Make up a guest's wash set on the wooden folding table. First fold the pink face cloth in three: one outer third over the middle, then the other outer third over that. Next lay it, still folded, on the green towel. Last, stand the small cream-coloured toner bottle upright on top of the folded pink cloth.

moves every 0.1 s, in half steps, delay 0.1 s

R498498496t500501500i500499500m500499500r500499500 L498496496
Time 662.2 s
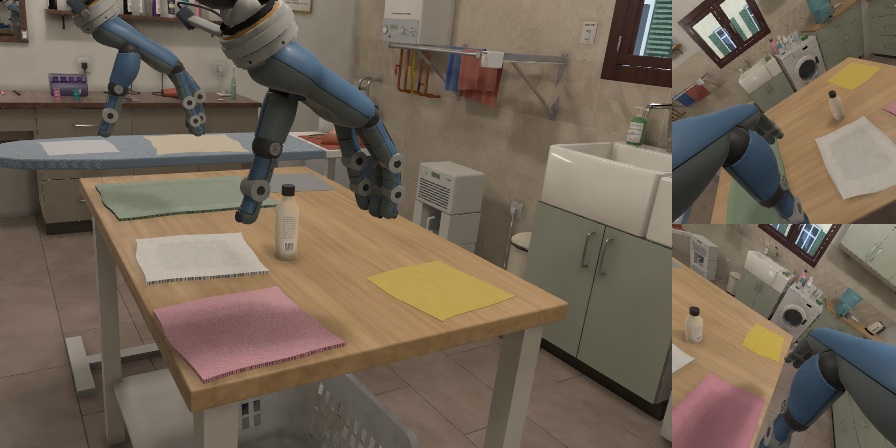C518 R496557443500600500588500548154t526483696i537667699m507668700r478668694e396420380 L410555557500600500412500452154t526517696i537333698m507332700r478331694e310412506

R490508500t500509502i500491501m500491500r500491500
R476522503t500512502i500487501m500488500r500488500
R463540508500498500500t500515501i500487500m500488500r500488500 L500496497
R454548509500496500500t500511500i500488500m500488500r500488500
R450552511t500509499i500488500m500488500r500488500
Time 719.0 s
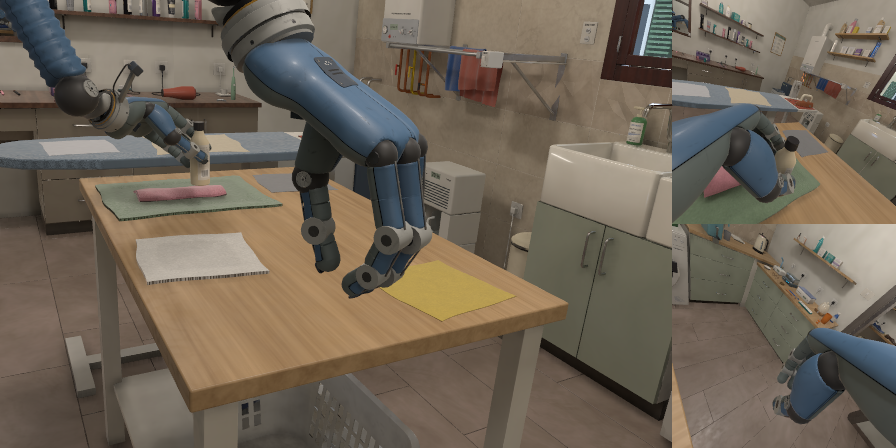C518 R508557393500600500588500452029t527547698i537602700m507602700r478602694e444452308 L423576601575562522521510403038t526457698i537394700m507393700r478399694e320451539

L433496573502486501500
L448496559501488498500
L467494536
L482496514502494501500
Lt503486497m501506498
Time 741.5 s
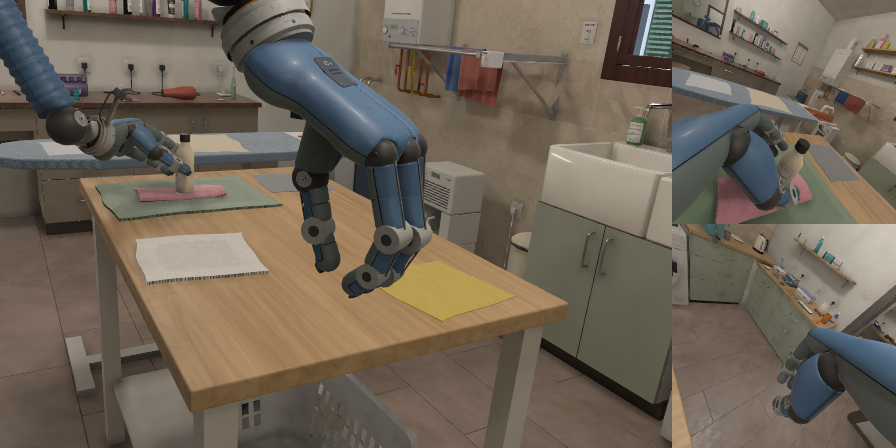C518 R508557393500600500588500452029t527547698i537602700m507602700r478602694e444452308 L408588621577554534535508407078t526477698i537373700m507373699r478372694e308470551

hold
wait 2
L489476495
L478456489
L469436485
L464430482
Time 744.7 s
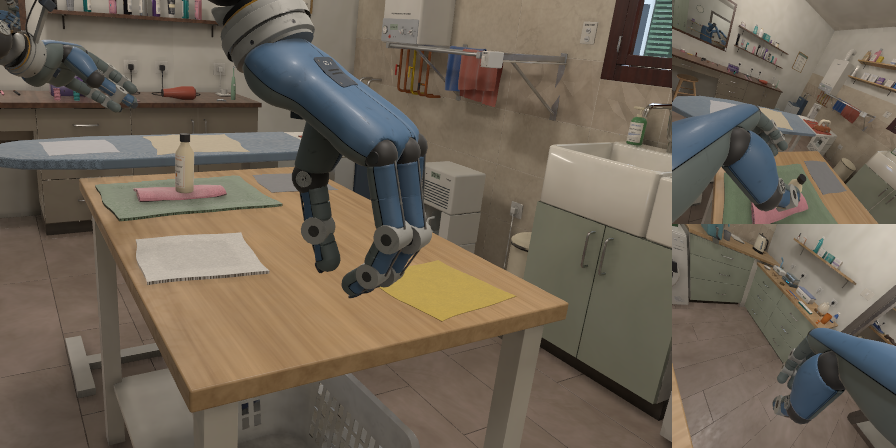C518 R508557393500600500588500452029t527547698i537602700m507602700r478602694e444452309 L383546600577554534535508407080t526478698i537372700m507372699r478372694e273434538

done
